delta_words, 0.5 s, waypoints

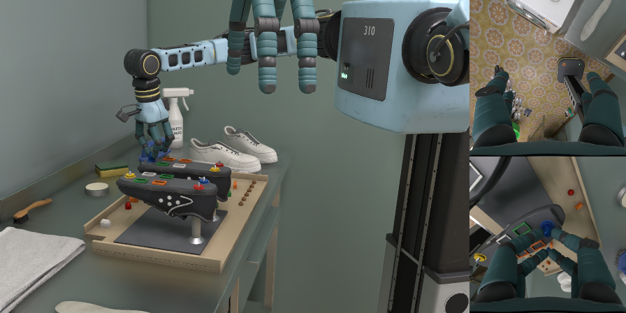R -186 332 1162, 12 99 12, -70 0 72, 8, tips 18 -12 130, 19 12 131, -19 8 129, -19 -6 129. L 34 51 485, 0 100 0, -23 0 97, 112, tips 19 66 131, 19 -66 131, -19 -66 131, -19 66 131. Base. Camera 1413, 1 28 96, 100 -3 0

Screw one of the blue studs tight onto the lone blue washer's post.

R right 1 down 1 near 2 cw 5 close 8t500502499i499497499m500499499r500502500 L right 0 B500500500
